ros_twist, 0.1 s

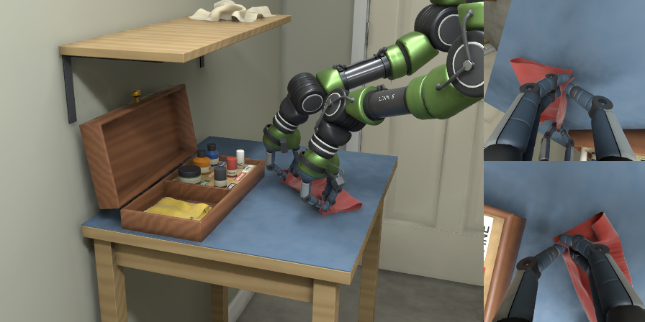R 433 -120 22, -5 -34 -94, -92 -34 17, 0, tips 0 -4 145, 12 2 146, -12 4 147. L 315 35 24, -2 -37 -93, 76 59 -25, 0, tips 0 3 143, 12 -1 145, -12 -4 147. Base. Camera 92 1270 559, 30 -90 -33, -95 -31 0

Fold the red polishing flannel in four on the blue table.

right_twist: {linear: {x: -0.010, y: 0.010, z: 0.002}, angular: {x: 0.00, y: 0.00, z: 0.00}}
right_gripper: {position: 0.000}
right_thumb: {thumb_x: 0.000, thumb_y: 0.000, thumb_z: 0.000}
right_index: {index_x: 0.000, index_y: 0.000, index_z: 0.000}
right_middle: {middle_x: 0.000, middle_y: 0.000, middle_z: 0.000}
left_twist: {linear: {x: 0.000, y: 0.000, z: 0.000}, angular: {x: 0.00, y: 0.00, z: 0.00}}
left_gripper: {position: 0.000}
left_thumb: {thumb_x: 0.000, thumb_y: 0.000, thumb_z: 0.000}
left_index: {index_x: 0.000, index_y: 0.000, index_z: 0.000}
left_middle: {middle_x: 0.000, middle_y: 0.000, middle_z: 0.000}
cmd_vel: {linear: {x: 0.000, y: 0.000}, angular: {z: 0.00}}
